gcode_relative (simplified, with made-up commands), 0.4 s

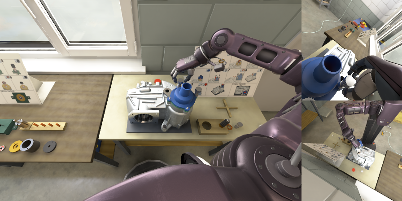R 411 -274 962, 0 0 -100, 42 91 0, 28, tips 12 19 104, 20 60 105, 5 59 105, -9 33 54, -19 34 48. Base. Head -20 57. Camera 116 -27 1350, 52 -19 -83, -34 -94 0

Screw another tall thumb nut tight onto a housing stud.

G91 G1 X0.7 Y0.1 Z0.2 A0.0 B-0.2 C22.9 S18.9
M100 (thumb) 1.3 3.5 -0.2
M100 (index) -0.2 -4.3 0.3
M100 (middle) 0.0 -5.6 0.1
M100 (ring) 0.1 1.3 1.2
M100 (little) 0.4 -0.1 1.4
